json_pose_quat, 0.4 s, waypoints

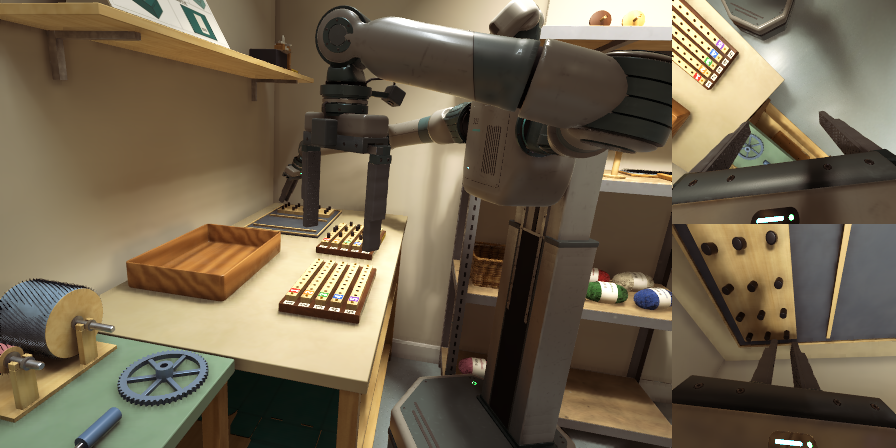R 629 -790 851, 35 -26 -90, 61 80 0, 25. L 603 458 1066, 0 0 -100, -50 87 0, 128. Base. Camera 708 1022 1229, -17 -95 -26, -99 16 5
{"right": {"position": [0.629, -0.790, 0.851], "rotation": [0.212, 0.312, 0.923, -0.071], "gripper": 0.025}, "left": {"position": [0.603, 0.458, 1.066], "rotation": [0.001, 0.260, -0.966, 0.002], "gripper": 0.128}, "base": [0.000, 0.000, 0.000]}

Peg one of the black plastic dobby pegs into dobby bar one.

{"right": {"position": [0.631, -0.789, 0.820]}}
